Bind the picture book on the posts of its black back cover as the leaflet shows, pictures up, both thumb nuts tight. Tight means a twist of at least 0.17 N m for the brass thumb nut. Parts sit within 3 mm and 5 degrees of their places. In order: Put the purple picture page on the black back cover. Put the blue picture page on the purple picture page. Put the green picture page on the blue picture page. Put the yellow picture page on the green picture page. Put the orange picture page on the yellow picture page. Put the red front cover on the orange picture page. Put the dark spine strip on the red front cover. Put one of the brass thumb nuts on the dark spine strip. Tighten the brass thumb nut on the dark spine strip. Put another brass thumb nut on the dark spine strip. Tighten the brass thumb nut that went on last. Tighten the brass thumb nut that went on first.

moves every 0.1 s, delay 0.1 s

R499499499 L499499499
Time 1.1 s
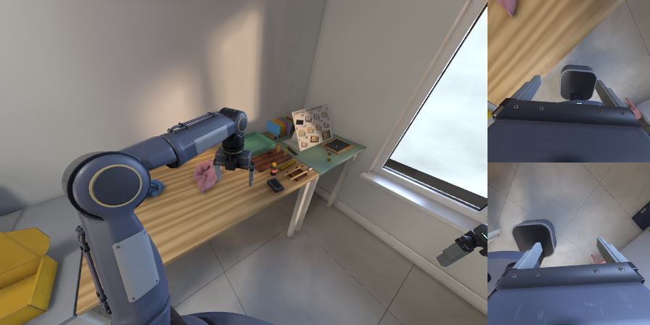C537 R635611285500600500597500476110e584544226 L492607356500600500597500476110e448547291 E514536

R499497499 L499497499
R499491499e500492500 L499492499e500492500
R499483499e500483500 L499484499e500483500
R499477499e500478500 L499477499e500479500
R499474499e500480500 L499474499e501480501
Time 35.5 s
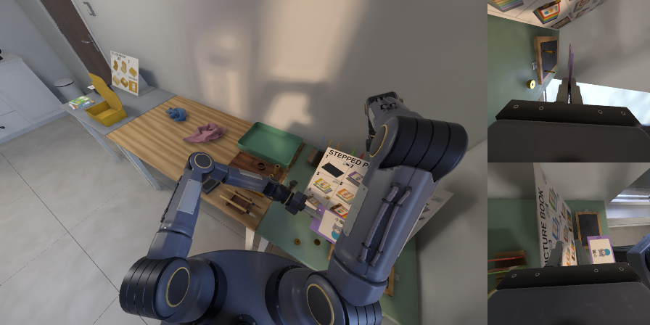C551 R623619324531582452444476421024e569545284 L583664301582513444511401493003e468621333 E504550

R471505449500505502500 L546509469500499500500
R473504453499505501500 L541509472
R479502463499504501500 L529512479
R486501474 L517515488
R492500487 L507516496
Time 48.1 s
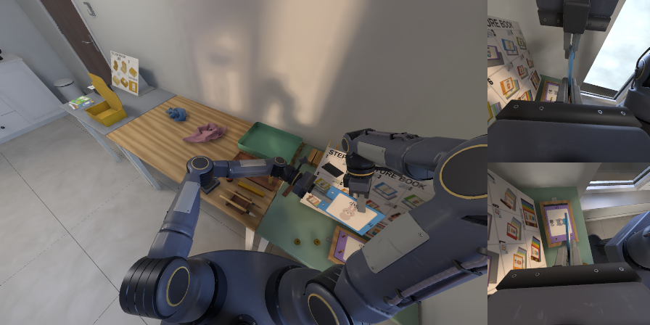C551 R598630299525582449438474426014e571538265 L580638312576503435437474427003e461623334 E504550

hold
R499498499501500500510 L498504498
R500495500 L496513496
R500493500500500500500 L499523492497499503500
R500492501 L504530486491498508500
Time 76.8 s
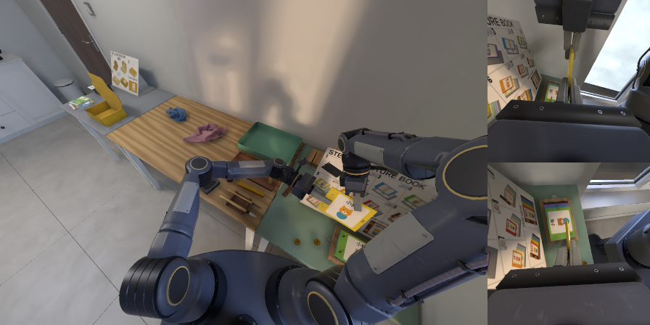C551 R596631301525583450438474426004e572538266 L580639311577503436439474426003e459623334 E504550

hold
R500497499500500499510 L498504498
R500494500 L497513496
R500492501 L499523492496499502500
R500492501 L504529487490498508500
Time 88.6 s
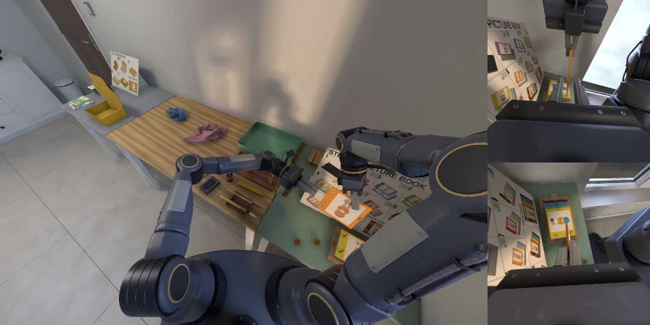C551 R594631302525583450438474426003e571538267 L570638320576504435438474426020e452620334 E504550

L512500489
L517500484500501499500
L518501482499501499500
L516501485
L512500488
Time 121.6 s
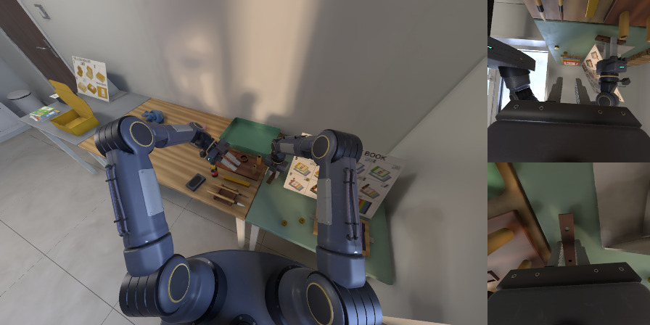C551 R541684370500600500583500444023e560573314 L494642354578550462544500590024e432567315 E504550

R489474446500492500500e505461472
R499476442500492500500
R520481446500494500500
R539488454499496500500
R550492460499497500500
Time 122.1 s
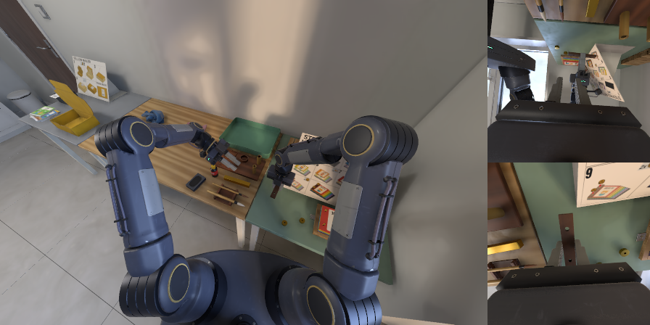C551 R546673343500600501589500455023e568554297 L494642354578550462544500590024e432567315 E504550

R556494462499498500500
R556494464
R555495466500499500500
R555495466500498500500
R554495466
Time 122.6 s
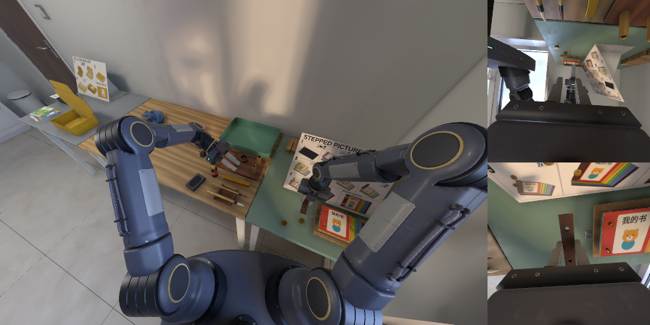C551 R577671323499600501591501458023e584547279 L494642354578550462544500590024e432567315 E504550

R546499470499499499500
R533506478499499499500
R519513489
R505516496
R500511499
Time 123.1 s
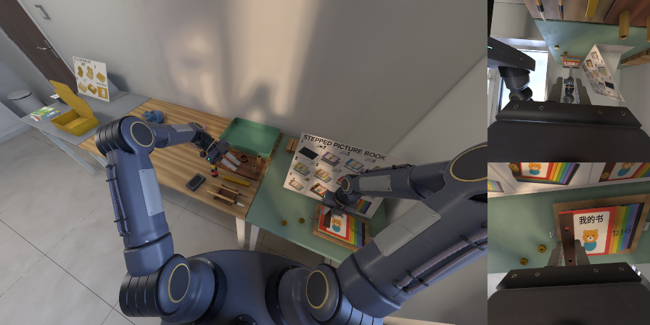C551 R592675314500600500591500459023e590548275 L494642355578550462544500590024e432567315 E504550

hold
hold
hold
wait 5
R500501499
R499503499501499500500
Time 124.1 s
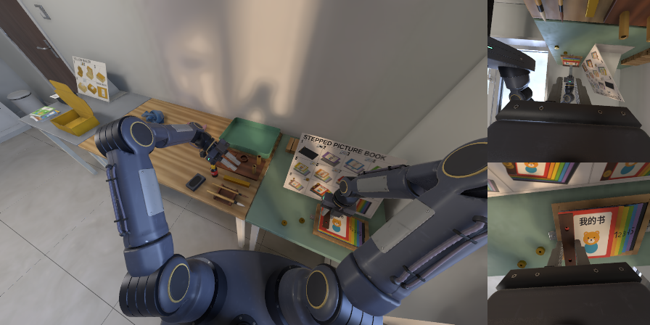C551 R592676314500600500591500459023e590549276 L494642355578550462544500590024e432567315 E504550

R499504500
R499504499
R500504499
R500504499
R500504499
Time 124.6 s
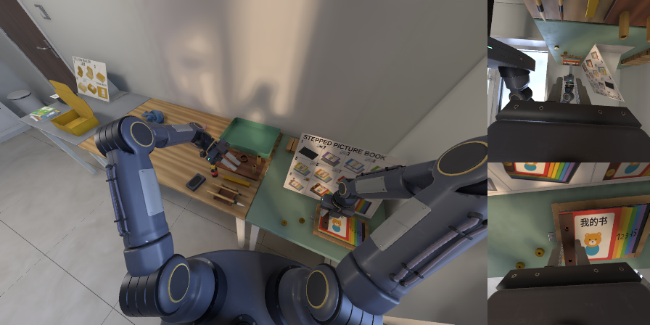C551 R592679314500600501592500460023e591550278 L494642355578550462544500590024e432567315 E504550

R499504499
R499504500
R500504500
R500504499
R500504499
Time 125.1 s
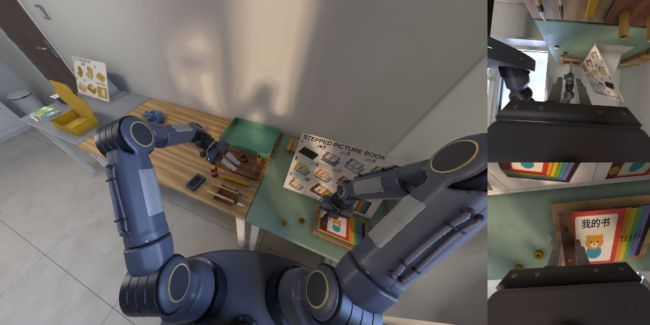C551 R592681314500600500592500460023e591552280 L494642355578550462544500590024e432567315 E504550

R500503499
hold
hold
R500500499500500500511
hold
hold
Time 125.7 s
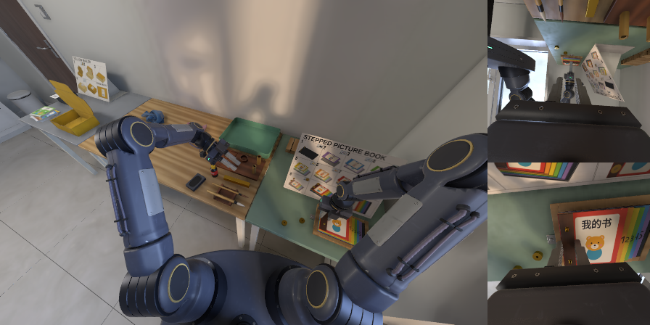C551 R592682314500600500591500460028e591552281 L494642355578550462544500590024e432567315 E504550

hold
hold
hold
R500496499500500500508
R500490499
R499482499500494500500
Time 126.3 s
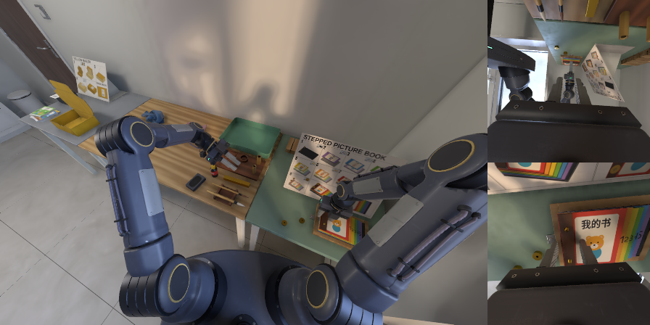C551 R592681314500600500591500460042e591551279 L494642355578550462544500590024e432567315 E504550

R498473499500483500500
R491470499500470500500
R477474498500459500500
R465482496500453499500
R457492496500451500500
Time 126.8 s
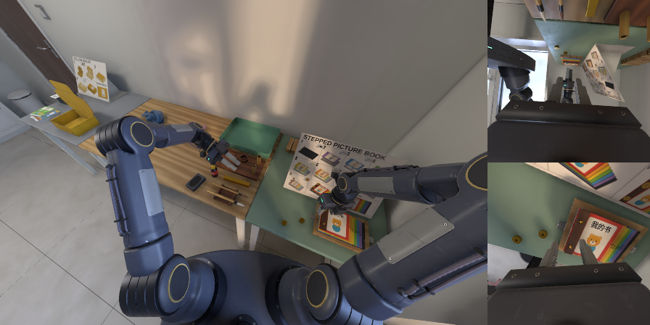C551 R583667313500600500598500520042e589545268 L494642355578550462544500590024e432567315 E504550

R455498496500452500500
R454500496500451500500
R454500496500451500500e498505515
R456500496500453500500
R462503496500453500500
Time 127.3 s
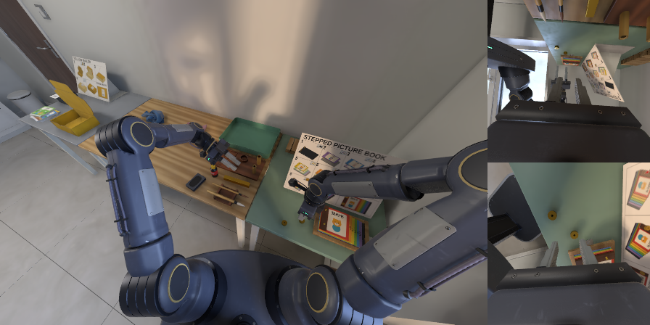C551 R558667311501600500542499591042e587546274 L494642355578550462544500590024e432567315 E504550

R470508497499452500500
R481513498499452501500
R488517498500451501500
R495519498501457501500
R498520499500466500500
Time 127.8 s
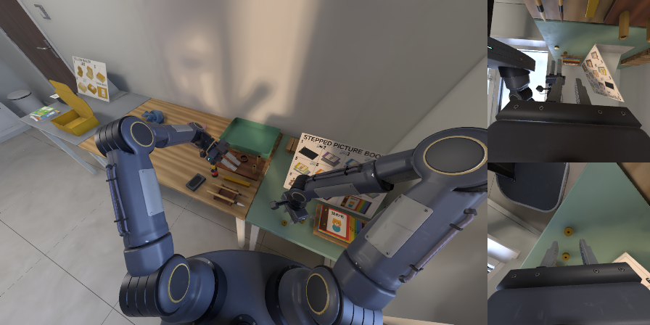C551 R548675311500600500454500589042e587553286 L494642355578550462544500590024e432567315 E504550

R500519499500478500500
R500515500500491500500
R500510499
hold
hold
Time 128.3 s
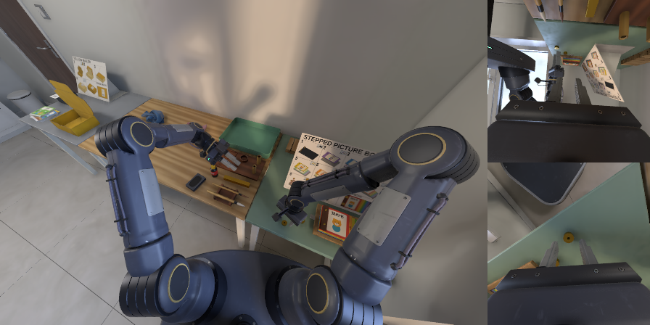C551 R548682310500600499437501578042e586558293 L494642354578550462544500590024e432567315 E504550

hold
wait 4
R499508499
R498517499501500500500
R498520499
R498518498
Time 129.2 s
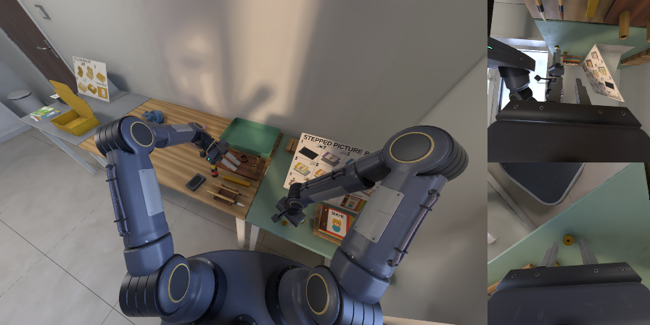C551 R547687310500600500437500578042e584561298 L494642355578550462544500590024e432567315 E504550

R499511498
hold
hold
R501499499500500501460
R500499499500500501460
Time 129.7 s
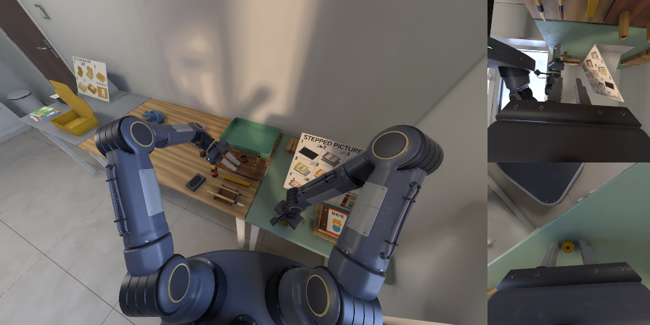C551 R547691310500600500437500578042e583563301 L494642354578550462544500590024e432567315 E504550

R500500499500500500460
hold
R500499499500500500469
hold
hold
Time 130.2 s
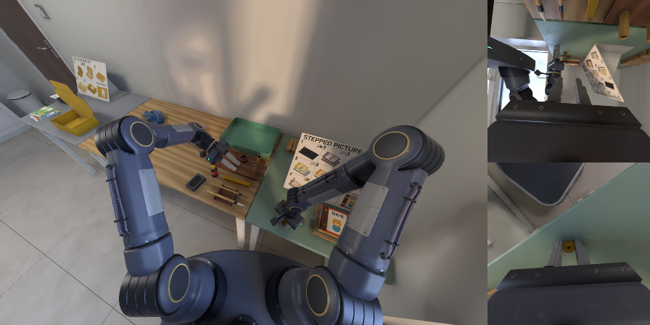C551 R547691310500600500437500578024e583563301 L494642354578550462544500590024e432567315 E504550

R500500499
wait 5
R500489499500493500500
R500477499500486500500
R501463500501480499500
R504453499500475499500
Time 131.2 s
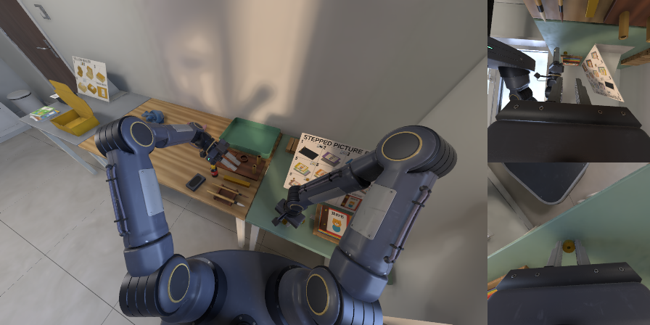C551 R547684310500600500427500568024e586557292 L494642354578550462544500590024e432567315 E504550

R520456496499473500500
R539467495500473500500
R552482494500473500500
R559493493500473500500
R559499493500478500500
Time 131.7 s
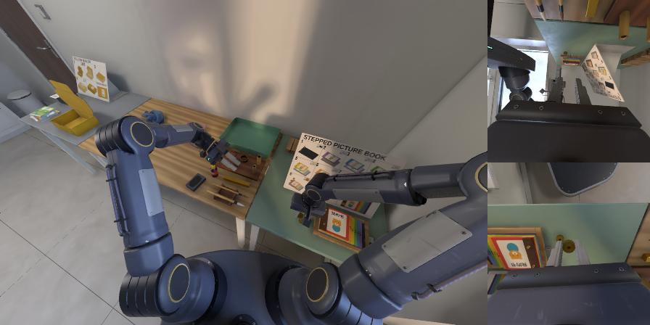C551 R565667309500600501403500524024e597549265 L494642355578550462544500590024e432567315 E504550

R556501494500483499500
R541507495500490499500
R527515496
R513519498
R503517499
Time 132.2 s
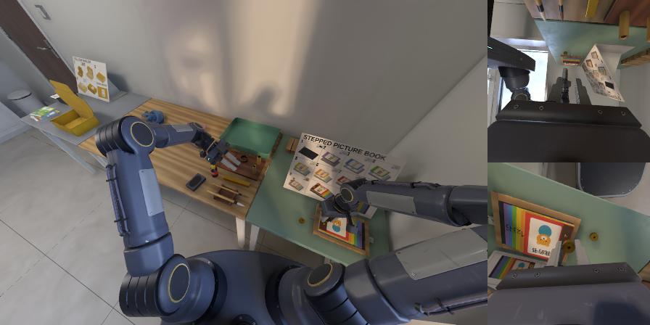C551 R588672306500600500400500503024e603551261 L494642355578550462544500590024e432567315 E504550

R499510500
hold
hold
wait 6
R499500499
R499502498
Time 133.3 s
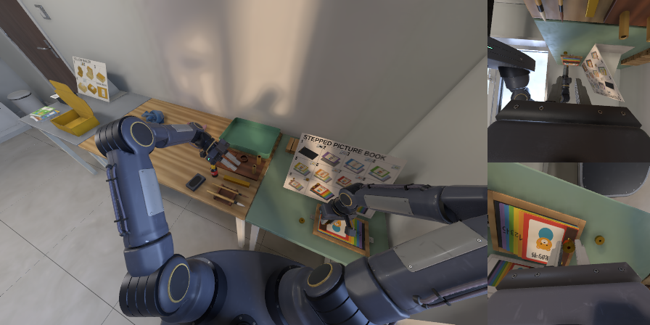C551 R588676306500600501400500503024e604553263 L494642355578550462544500590024e432567315 E504550

R499504497
R499504498
R499504499
R500503499e505505502
R500503499
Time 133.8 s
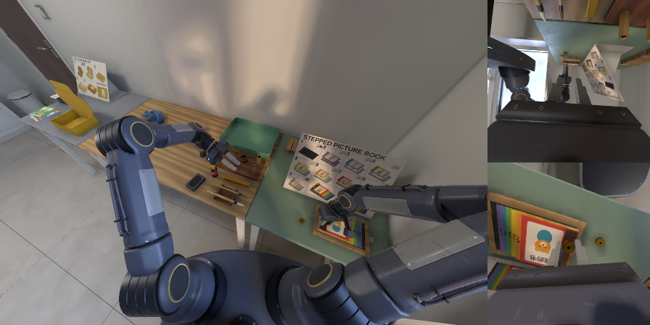C551 R588678306500600500400500503024e605555265 L494642355578550462544500590024e432567315 E504550

R500504499
R500503499
hold
R500499499
hold
hold
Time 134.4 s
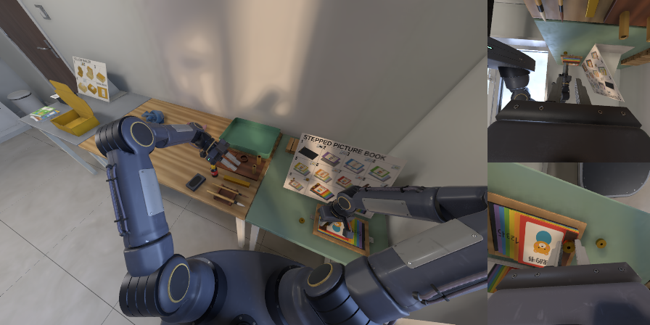C551 R588679306500600501400500503024e606555265 L494642355578550462544500590024e432567315 E504550

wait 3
R500499499500524500500
R500499499499547500500
R499499499500555500500
R499499500500556500500
R500499499500555500500
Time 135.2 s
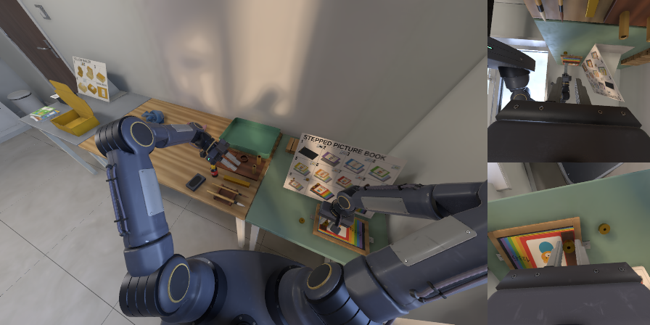C551 R588679305500600500424500565024e602553268 L494642355578550462544500590024e432567315 E504550

R500500499500555500500
R500500499500556500500
R500499499500555500500
R500500499500556500500
R500500499500555500500
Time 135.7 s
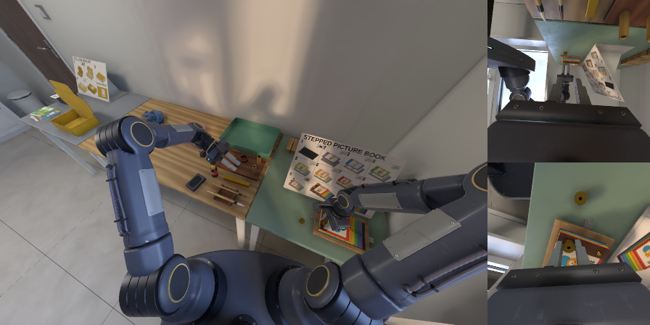C551 R588679306500600500520500598024e597551271 L494642355578550462544500590024e432567315 E504550

R499500499500555500500
R499500499500555500500
R499500499500555500500
R499500499500556500500
R499500498500555500500
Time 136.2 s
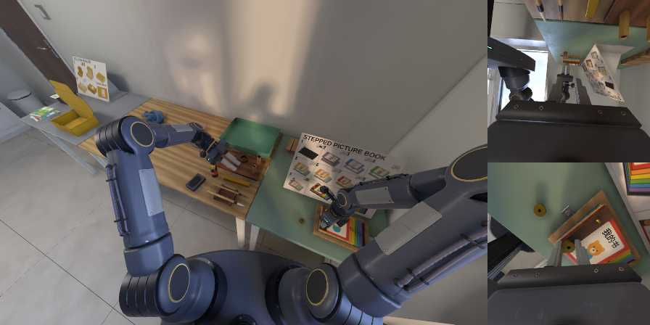C551 R588679306500600500595500531024e590548275 L494642355578550462544500590024e432567315 E504550

R499500498500556500500
R499500499500556500500
R499500499500555500500
R499500499500556500500
R499500499500554500500
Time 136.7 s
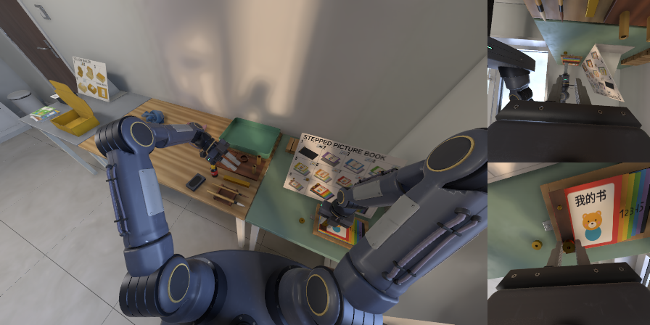C551 R588679306500600500572500431024e583547279 L494642355578550462544500590024e432567315 E504550

R499500499500554500500
R499500499500556500500e488500508
R499500499500555500500
R499500500500554500500
R499500500500556500500
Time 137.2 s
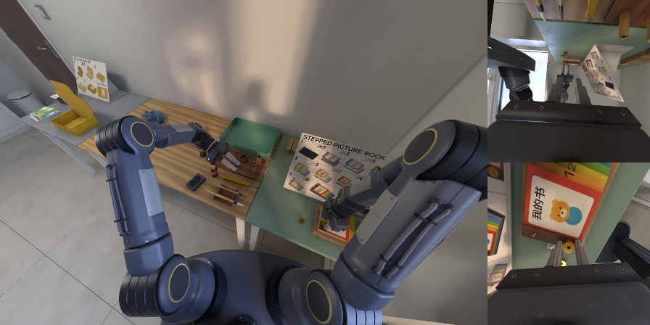C551 R588679305500600500475500403024e575546284 L494642355578550462544500590024e432567315 E504550

R500500500500554500500
R500500500500555500500
R500500500500556500500
R500500500500556500500
R500500500500555500500
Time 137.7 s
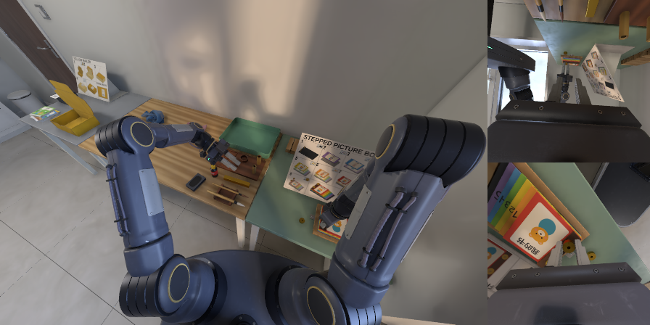C551 R588679305500600500403500474024e566547289 L494642355578550462544500590024e432567315 E504550

R500500500500556500500e482505512
R500500500500551500510
R500500500500531500507
hold
hold
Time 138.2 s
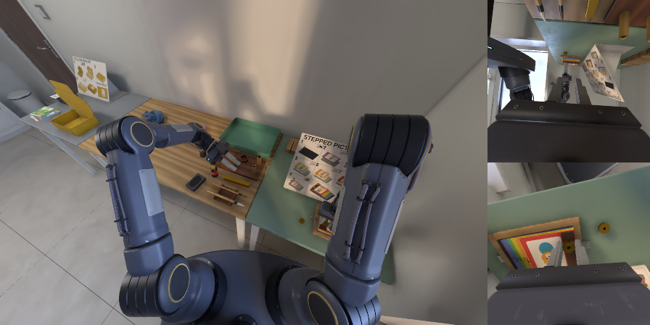C551 R588679306500600500415500553024e559549293 L494642355578550462544500590024e432567315 E504550

R500500499
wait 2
R500499499500500500500
hold
R500500499
hold
R500500499500496500500
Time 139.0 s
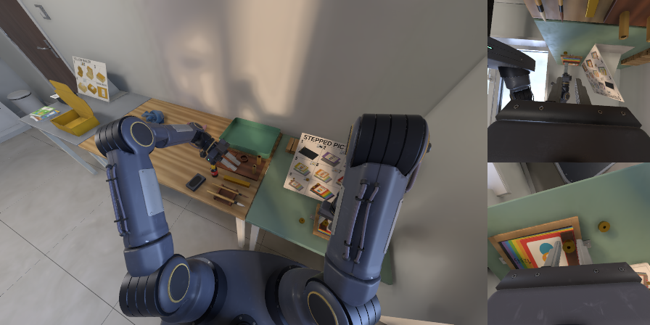C551 R588680306500600500415500553031e559549293 L494642355578550462544500590024e432567315 E504550

R500499499500476500500
R500499499500455500500
R500499499500447500500
R500500499500446500500
R499500499500445500500
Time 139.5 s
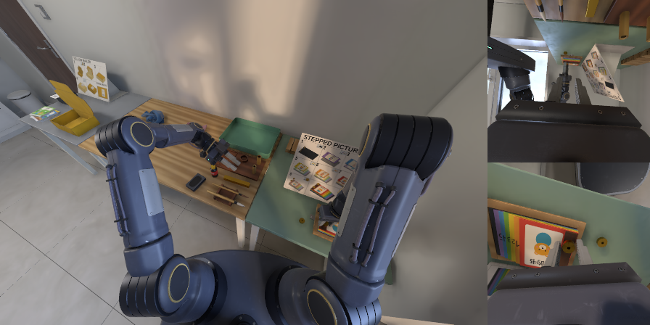C551 R588680305500600500401500489031e566548289 L494642355578550462544500590024e432567315 E504550

R500499500500444500500
R500499499500445501500
R500499499500446501500
R500499499500444500500
R500499499501445500500e518500490
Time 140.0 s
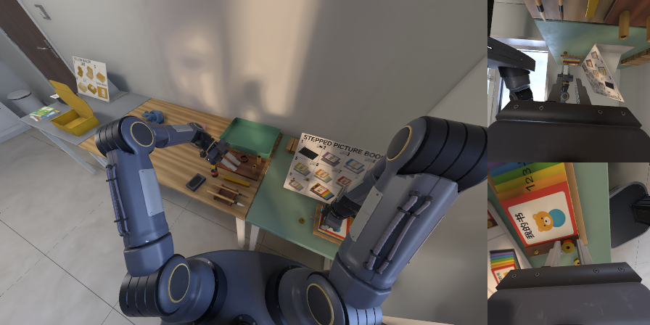C551 R588680305500600500462500407031e575547284 L494642355578550462544500590024e432567315 E504550

R500500499500445500500
R500500499500446500500
R499499500500446500500
R500499499500446500500
R500500499500446500500
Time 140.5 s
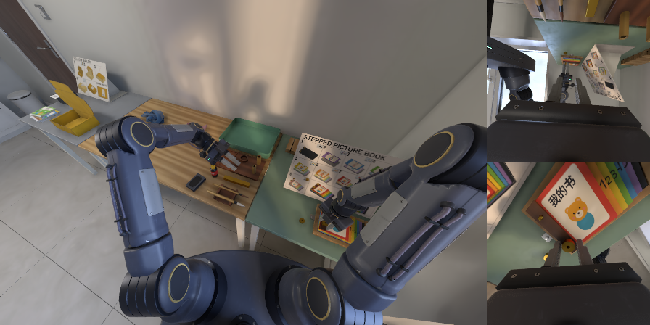C551 R588680306500600500563500422031e584547279 L494643355578550462544500590024e432567315 E504550

R500500499500446500500
R500499499500445500500
R500499499500445500500
R499499499500444500500
R499499499500445500500
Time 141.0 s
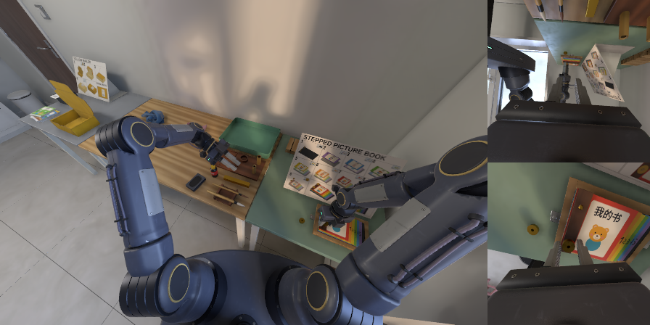C551 R588680305500600500599500517031e591549275 L494642355578550462544500590024e432567315 E504550

R500500499500445500500
R500500499500444500500
R500499500500444500500
R500499499500444500500
R500500499501445500500
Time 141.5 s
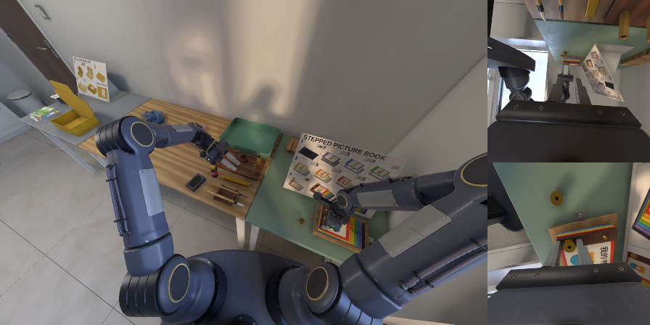C551 R588680306500600500533500594031e597551271 L494642355578550462544500590024e432567315 E504550

R499500499500445500500
R499499499500445500500
R500499499500445500500
R500500499500445500500
R500500499500445500500
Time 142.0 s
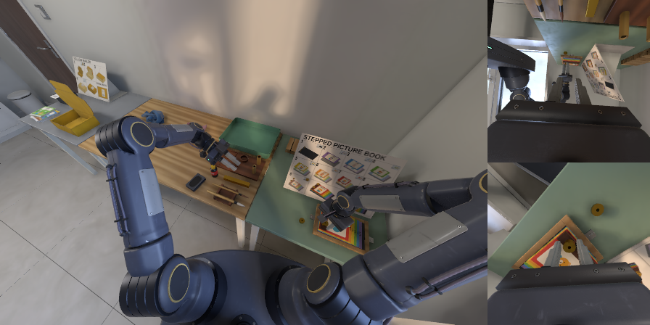C551 R588680305500600500434500575031e603554268 L494642355578550462544500590024e432567315 E504550

R499499499501444500500
R499499499500448500469
R500499499500468500500
hold
R499499500500499500500
